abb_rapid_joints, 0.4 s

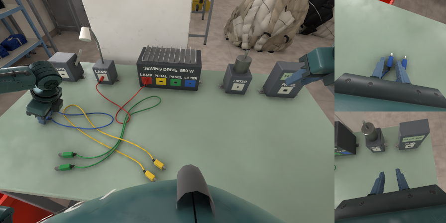R joints 58 60 -37 116 67 -93 34, 498 -295 1009, 50 7 -86, 15 -99 1, 30. L joints 92 69 -112 101 62 -88 130, 422 483 836, -3 50 -87, 100 6 1, 30. Torso joints 349. Base. Head 7 48. Camera 107 10 1275, 66 8 -74, 12 -99 0
T_ROB_R: MoveAbsJ [57.6,60.0,-37.1,115.7,66.5,-93.4,33.5], vmax, fine, tool0;
T_ROB_R: g_MoveTo 30.5;
T_ROB_L: MoveAbsJ [91.9,68.9,-112.3,100.6,62.5,-88.2,130.5], vmax, fine, tool0;
T_ROB_L: g_MoveTo 30.1;
Set_torso [349.1];
Set_base [0.0,0.0,0.0];
Set_head [7.0,48.1];

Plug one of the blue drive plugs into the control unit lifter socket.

T_ROB_R: MoveAbsJ [57.6,59.9,-37.1,115.7,66.6,-93.4,33.5], vmax, fine, tool0;
T_ROB_L: MoveAbsJ [92.3,68.9,-112.8,100.6,62.6,-88.1,130.6], vmax, fine, tool0;
T_ROB_L: g_MoveTo 0.1;
Set_base [0.1,0.0,0.0];
